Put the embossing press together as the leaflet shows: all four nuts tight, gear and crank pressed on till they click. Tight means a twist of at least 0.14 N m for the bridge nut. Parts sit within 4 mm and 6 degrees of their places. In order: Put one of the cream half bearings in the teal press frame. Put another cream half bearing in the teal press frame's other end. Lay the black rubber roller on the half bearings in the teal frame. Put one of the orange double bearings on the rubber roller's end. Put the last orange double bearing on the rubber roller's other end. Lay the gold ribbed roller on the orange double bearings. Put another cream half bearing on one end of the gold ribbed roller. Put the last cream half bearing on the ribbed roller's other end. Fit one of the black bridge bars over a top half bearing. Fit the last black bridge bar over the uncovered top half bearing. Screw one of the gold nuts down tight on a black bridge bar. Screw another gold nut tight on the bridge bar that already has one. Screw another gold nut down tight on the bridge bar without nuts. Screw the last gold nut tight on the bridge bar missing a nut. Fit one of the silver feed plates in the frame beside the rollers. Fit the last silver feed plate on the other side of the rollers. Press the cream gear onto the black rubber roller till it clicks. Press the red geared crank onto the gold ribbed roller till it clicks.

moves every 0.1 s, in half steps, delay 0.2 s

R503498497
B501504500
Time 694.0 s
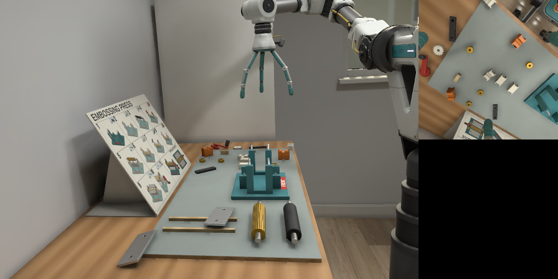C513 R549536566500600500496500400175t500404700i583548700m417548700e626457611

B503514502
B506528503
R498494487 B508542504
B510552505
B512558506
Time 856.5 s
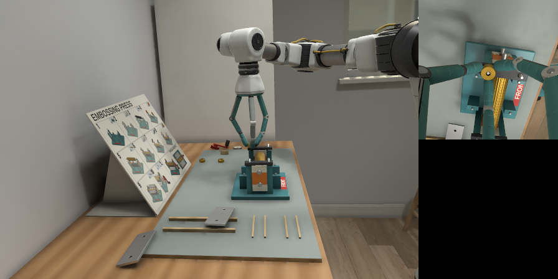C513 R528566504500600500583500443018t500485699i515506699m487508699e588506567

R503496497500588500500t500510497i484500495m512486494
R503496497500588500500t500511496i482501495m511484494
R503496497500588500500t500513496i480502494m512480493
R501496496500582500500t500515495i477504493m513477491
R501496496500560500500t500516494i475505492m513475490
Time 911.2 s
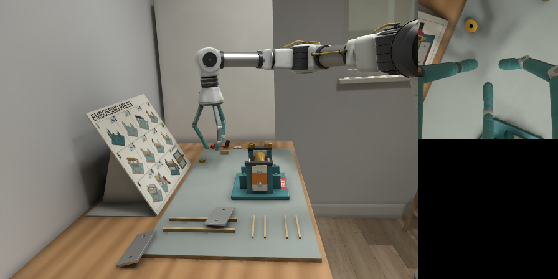C513 R499577546501600499599499487034t500477699i520512699m480511699e585508566

R477514524503474503500
hold
hold
hold
hold
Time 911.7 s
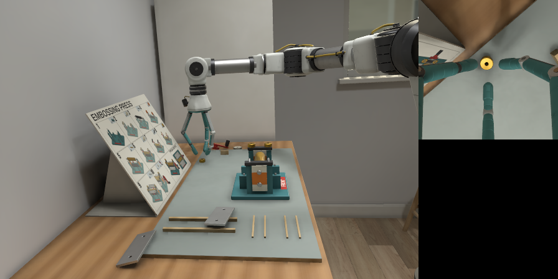C513 R490583556500600500598500518034t500477699i520512699m480511699e579510563

hold
R501500498
R501506498
R499514497
R499522496
R501526496
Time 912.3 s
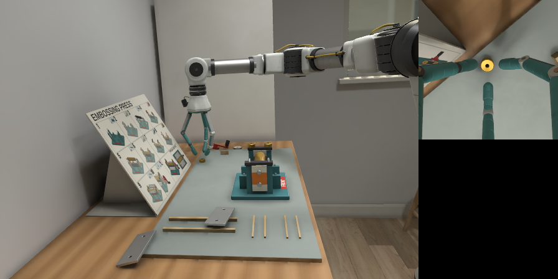C513 R489584556500600500598500518034t500477699i520512699m480511699e579510563

R501526496
R503522499
R501514498
R503506499
hold
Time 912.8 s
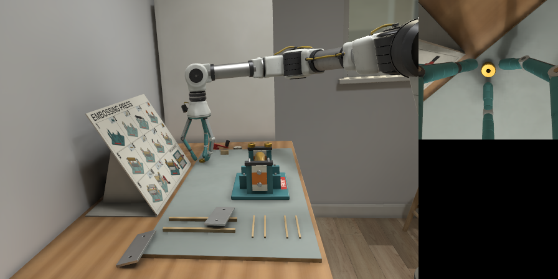C513 R489589555500600500598500518034t500477699i520512699m480511699e579512563

hold
Rt500503500i499499500m502499500
Rt500505500i497498500m504498500
Rt500505500
Rt500505500i497498500m504498500
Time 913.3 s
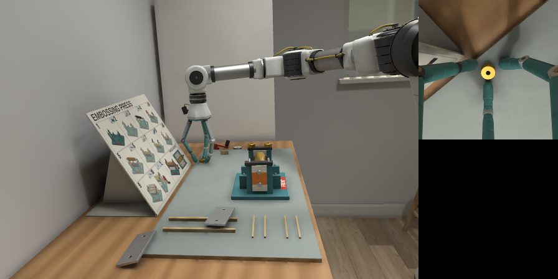C513 R489590556500600500598500518032t500478699i520512699m481511699e579512563

Rt500504500i497498500m504498500
Ri497498500
Ri497498500
Rt500503499m503498499
Rt500507498i493496498m508495497
